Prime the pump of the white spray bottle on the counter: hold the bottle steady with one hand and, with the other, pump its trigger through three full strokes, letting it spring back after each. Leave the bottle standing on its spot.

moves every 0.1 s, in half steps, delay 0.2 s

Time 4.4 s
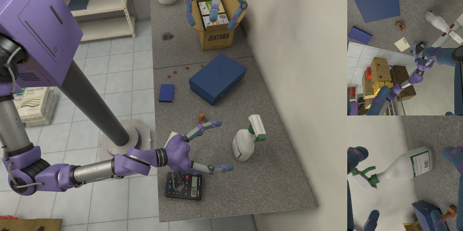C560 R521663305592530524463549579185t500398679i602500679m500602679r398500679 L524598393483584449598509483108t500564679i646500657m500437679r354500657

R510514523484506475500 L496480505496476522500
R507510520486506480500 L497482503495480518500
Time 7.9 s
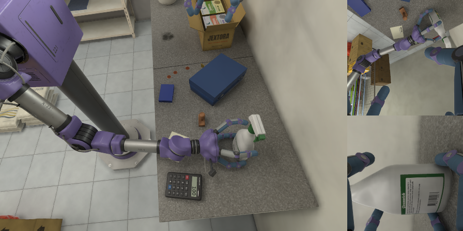C560 R554682316600507506490571570149t500415680i584499679m499584679r421500679 L522591394480578440594532510108t500564679i646500657m500437679r354500657

Ri463504496m503465496
hold
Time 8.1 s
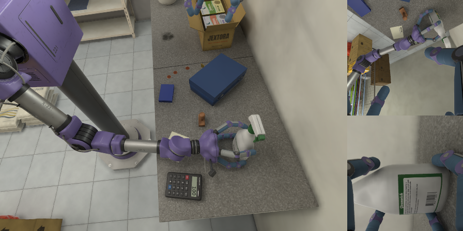C560 R554683316600507506490571570133t500427679i582496679m497580679r431499679 L522591394480578440594532510108t500564679i646500657m500437679r354500657

Ri463504496
hold
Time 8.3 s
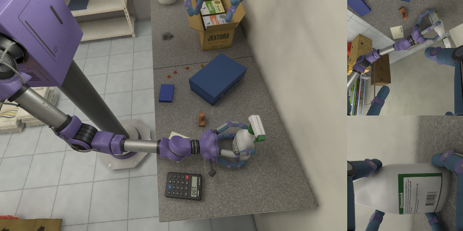C560 R554683316600507506490571570132t500428679i582496679m497580679r431499679 L522591394480578440594532510108t500564679i646500657m500437679r354500657

hold
R500492500
R500486500
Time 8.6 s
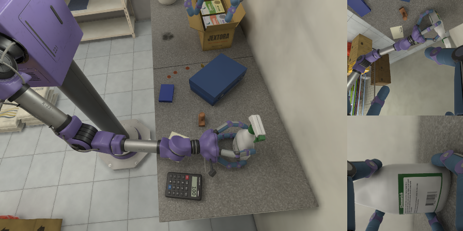C560 R554682316600507506490571570132t500428679i582496679m497580679r431499679 L522591394480578440594532510108t500564679i646500657m500437679r354500657

R500476500
R499464502
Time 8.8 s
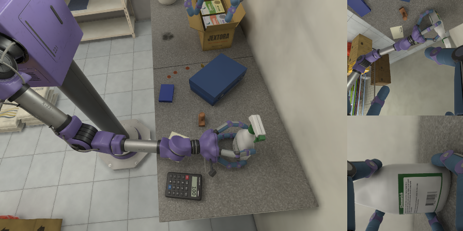C560 R554682316600507506491571570132t500428679i582496679m497580679r431499679 L522591394480578440594532510108t500564679i646500657m500437679r354500657

R496440505500498500500
R495418509500494500500i463505496r523502496
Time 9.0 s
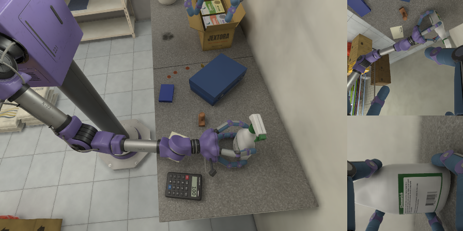C560 R554680316600507506491571570132t500428679i582496679m497580679r431499679 L522591394480578440594532510108t500564679i646500657m500437679r354500657

R489404517500486500500
R480404529500478500500
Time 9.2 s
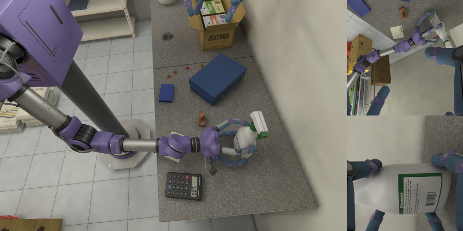C560 R554673316599507507490570570132t500428679i582496679m497580679r431499679 L522591394480578440594532510108t500564679i646500657m500437679r354500657

R474418539500470500500
R471436547501464498500
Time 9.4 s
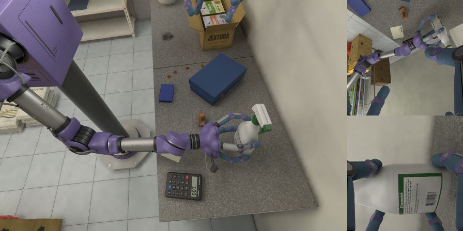C560 R553666318599507511487570570132t500428679i582496679m497580679r431499679 L522591394480578440594532510108t500564679i646500657m500437679r354500657

R471454549501460498500m504465496
R470464551501460498500
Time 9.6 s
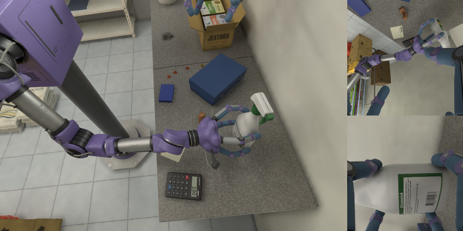C560 R550656323597508523478570568132t500428679i582496679m497580679r431499679 L522591394480578440594532510108t500564679i646500657m500437679r354500657

R470474551501460498500
R470480551501460498500
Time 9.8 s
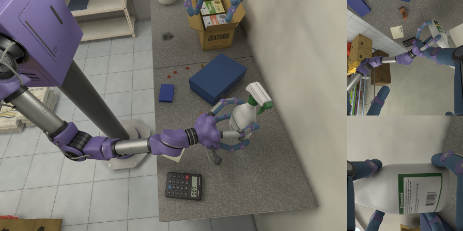C560 R548652327594508533471570565132t500428679i582496679m497580679r431499679 L522591394480578440594532510108t500564679i646500657m500437679r354500657

R470484551501460498500
R470486551501460498500
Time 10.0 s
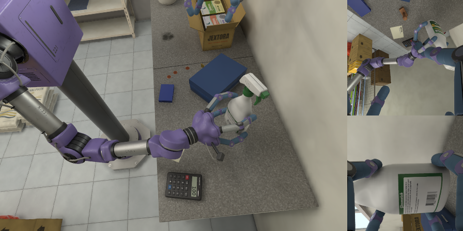C560 R544650333589507546463570561132t500428679i582496679m497580679r431499679 L522591394480578440594532510108t500564679i646500657m500437679r354500657

R470486551500460500500i462506496
R470490551500460500500
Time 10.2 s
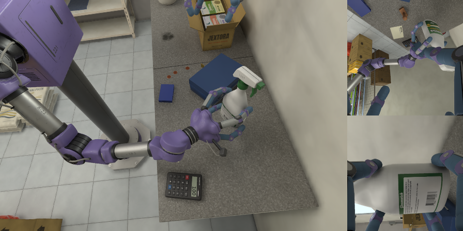C560 R540648340580507560453571553132t500428679i582496679m497580679r431499679 L522591394480578440594532510108t500564679i646500657m500437679r354500657

R472490551500460500500
R471494553502462501500
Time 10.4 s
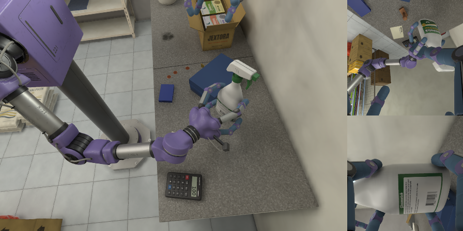C560 R537647345571508570446571546132t500428679i582496679m497580679r431499679 L522591394480578440594532510108t500564679i646500657m500437679r354500657

R472492551503462499500
R471494553503460499500
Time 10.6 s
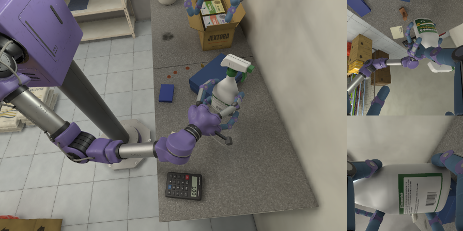C560 R534646351560508579441571538132t500428679i582496679m497580679r431499679 L522591394480578440594532510108t500564679i646500657m500437679r354500657

R473494554500460500500
R473494554500462500500
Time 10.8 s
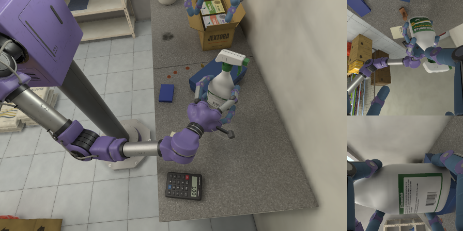C560 R530646357549507587436571531132t500428679i582496679m497580679r431499679 L522591394480578440594532510108t500564679i646500657m500437679r354500657

R471494553500462500500
R471496553500460500500i463507496
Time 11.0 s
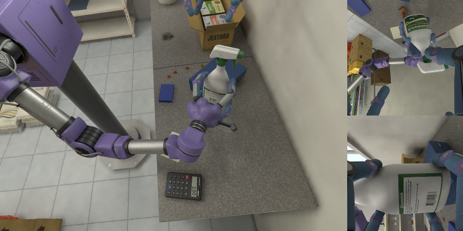C560 R527646362537507593433571521132t500428679i582496679m497580679r431499679 L522591394480578440594532510108t500564679i646500657m500437679r354500657

R474496552500462500500
R476496551500464500500
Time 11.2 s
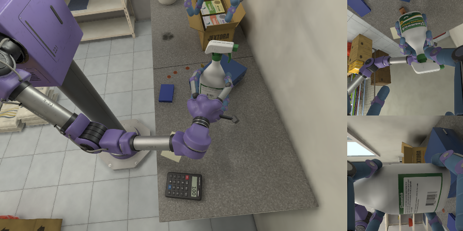C560 R524646368524507597430571512132t500428679i582496679m497580679r431499679 L522591394480578440594532510108t500564679i646500657m500437679r354500657

R477496545500468500500
R482494536500474500500
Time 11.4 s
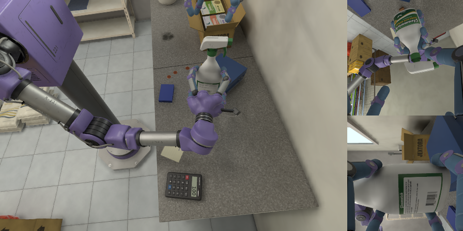C560 R521646373512507599429571503132t500428679i582497679m497580679r431499679 L522591394480578440594532510108t500564679i646500657m500437679r354500657

R486496525500482500500
R492496514500488500500
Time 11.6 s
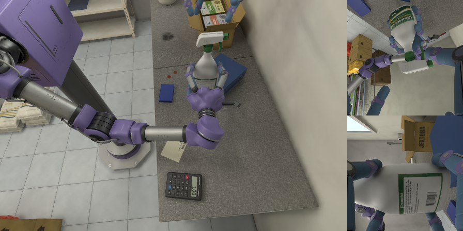C560 R519646377503507600429571497132t500428679i582497679m497580679r431499679 L522591394480578440594532510108t500564679i646500657m500437679r354500657

hold
R499496502
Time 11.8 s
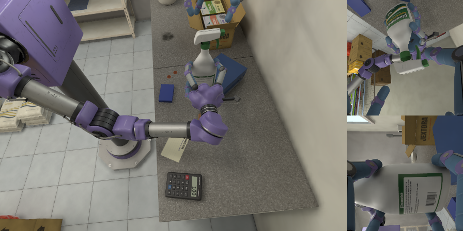C560 R517645379496507600430571492132t500428679i582497679m497580679r431499679 L522591394480578440594532510108t500564679i646500657m500437679r354500657

hold
hold
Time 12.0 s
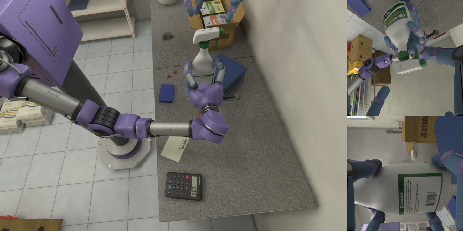C560 R516645380494507600430571490132t500428679i582497679m497580679r431499679 L522591394480578440594532510108t500564679i646500657m500437679r354500657

L498506495500502500500
L499514487
L497526473500504500500
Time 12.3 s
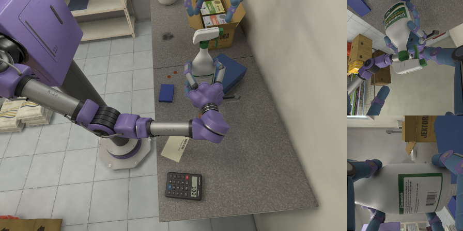C560 R516645380494507600430571490132t500428679i582497679m497580679r431499679 L522591394480578440594532510108t500564679i646500657m500437679r354500657

Ri462508496 L494536466501506503500
L490544460501506503500
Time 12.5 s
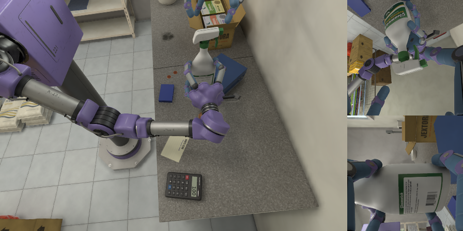C560 R516645380494507600430571490132t500428679i582497679m497580679r431499679 L522593392480578440594532509108t500564679i646500657m500437679r354500657

L489544462m500501500
L489540468t500496500i498500502m500507499r502500502
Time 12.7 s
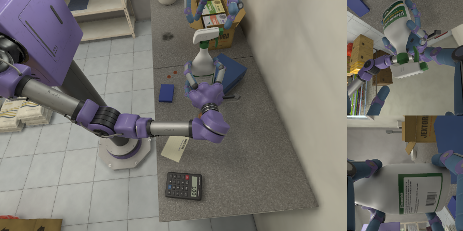C560 R516645380494507600430571490132t500428679i582497679m497580679r431499679 L521597388477578441594533507108t500564679i646500657m500437679r354500657

L490532475i500500501m500505500r500500501
Rm505465496 L493522485t500498500m500502500
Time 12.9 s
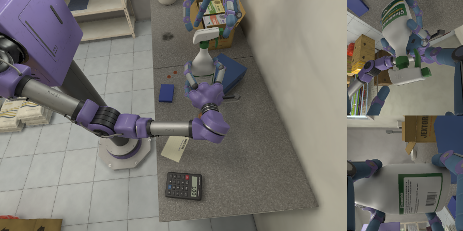C560 R516645380494507600430571490132t500428679i582497679m497580679r431499679 L520602384477578441594533506107t500564679i646500657m500437679r354500657

L495514492t500492499i496500503m500511498r503500503
L495506496t500495500i499500500m500505500r501500500
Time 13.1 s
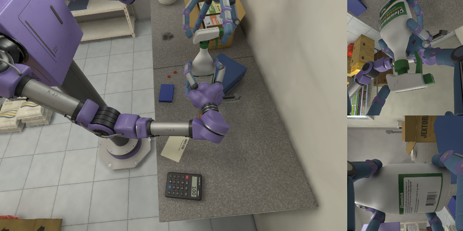C560 R516645380494507600430571490132t500428679i582497679m497580679r431499679 L519605382477578441594533506100t500561679i646500657m500441679r354500658

Lt500489500m500512500r499500499
Rr523502497 L496500499t500489501m500509501
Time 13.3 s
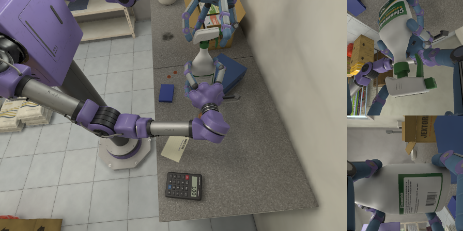C560 R516645380494507600430571490132t500428679i582497679m497580679r431499679 L518606381477578441594533506092t500557678i642500661m500445678r356500659

L496498500t500498499m500504499
Lt500490496i503500498m500516494r500500499
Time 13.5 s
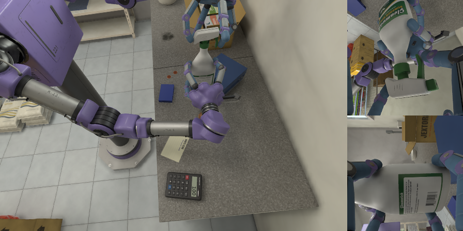C560 R516645380494507600430571490132t500428679i582497679m497580679r431499679 L518606381477578441594533506085t500553679i640500663m500449679r358500661

L496500499t500481492i499500501m500529488r504500504
L496500500t500476492i495500504m499532487r508500506
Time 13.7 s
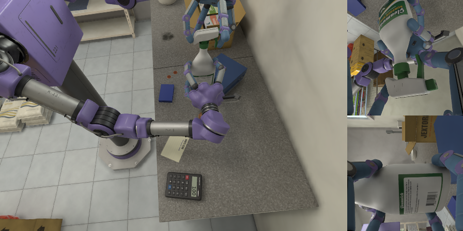C560 R516645380494507600430571491132t500429679i582497679m498580679r431500679 L518606381477578441594533506084t500553679i640500663m500449679r356500660

L496498500t500476492i492500506m500531488r508500506
L497498501t500477492i492500506m501529489r508500506
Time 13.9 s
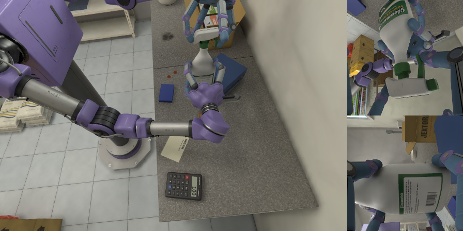C560 R516645380494507600430571490132t500428679i582497679m497580679r431500679 L518606381477578441594533506080t500552678i641500662m500452678r360500663

Rt500509499 L499498502t500478492i494500504m503528490r508500505
Li494500504r507500505
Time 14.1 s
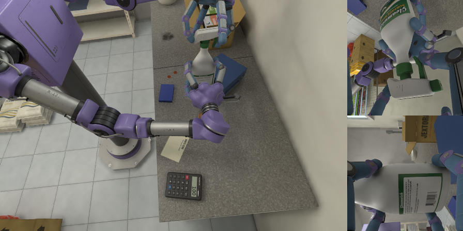C560 R517645380494507600430571490132t500428679i582497679m497580679r431499679 L517607381476577441594534506070t500547678i635500667m498457676r365500667

L501496503i494500503
Li494500503r505500503
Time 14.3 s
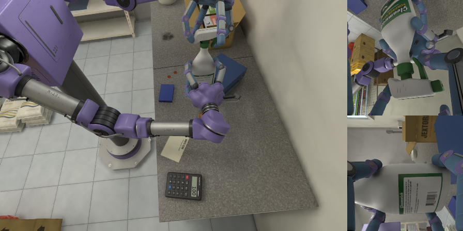C560 R517645380494507600430571490132t500428679i582497679m497580679r431499679 L516607381476577441594534506070t500547678i632500669m498457676r369500669

Li494500503r500500499
Ri462509496 Li493500504
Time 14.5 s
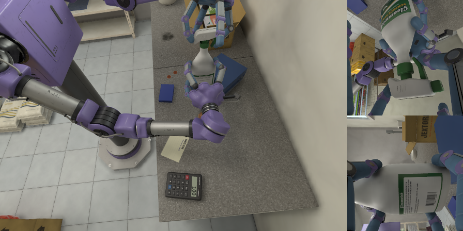C560 R517645380494507600430571490132t500428679i582497679m497580679r431499679 L516607381476577441594534506070t500547678i627500672m498457676r372500672

Lt500489496i498500501m502514495r497500498
L504496501t500499500i503500498m500501500r502500502
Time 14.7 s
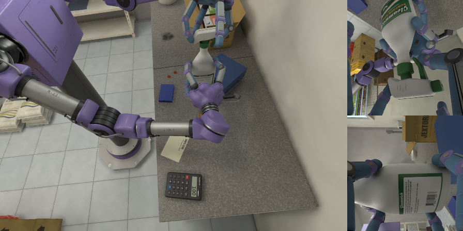C560 R517645380494507600430571490132t500428679i582497679m497580679r431499679 L516607381476577441594534506070t500547678i625500673m498457677r375500673

L506496500t500502500m500498500r504500503
Rm505464496 Lt500502500m500498500r501500501
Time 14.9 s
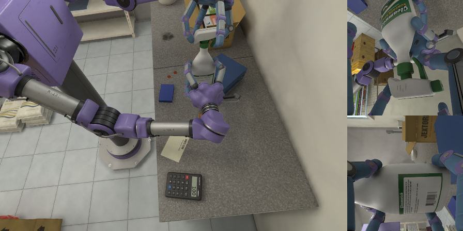C560 R517645380494507600430571490132t500428679i582497679m497580679r431499679 L516607381476577441594534506070t500547678i622500675m498457677r373500671

L503500499t500506499i507500496m499492499r494500496
L502500501t500508499i512500492m499489500r488500492
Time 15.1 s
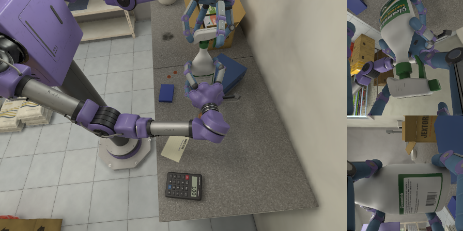C560 R516645380494507600430571490132t500428679i582497679m497580679r431500679 L517606381477578441594533506082t500553679i625500672m500451678r375500673

L502500501t500508499i514500490m499488500r485500489
L504500501t500503500i513500490m501494501r487500490
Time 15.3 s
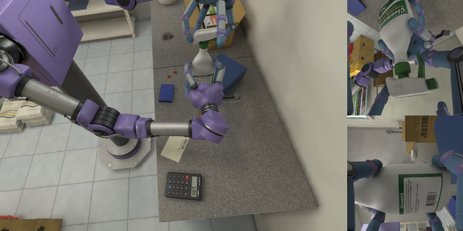C560 R516646380494507600430571490132t500429679i582497679m497580679r431500679 L518606381477578441594533506088t500556679i629500670m499448678r371500671

Lt500499501i509500493r491500492
L502500501i506500495r495500496
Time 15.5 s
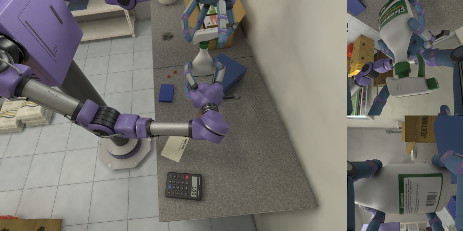C560 R516646380494507600430571490132t500428679i582497679m497580679r431500679 L518606381477578441594533506101t500562678i637500664m499441678r362500665

L503500499r496500496
Lr495500496
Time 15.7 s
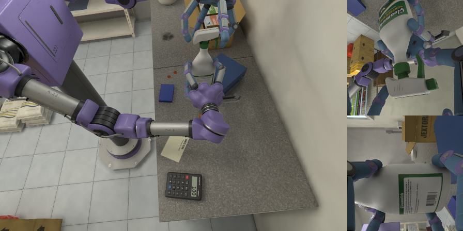C560 R516645380494507600430571490132t500428679i582497679m497580679r431500679 L518606381477578441594533506101t500560679i643500660m500440678r358500661

Lt500488500i501500499m500511500r497500497
L497500501
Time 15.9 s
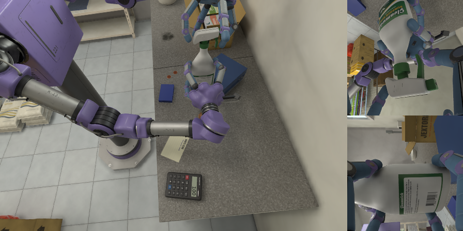C560 R516645380494507600430571490132t500428679i582497679m497580679r431500679 L518606381477578441594533506100t500560679i645500658m500440679r356500660

L496500500t500487499m500512500
Lt500498499m500502500
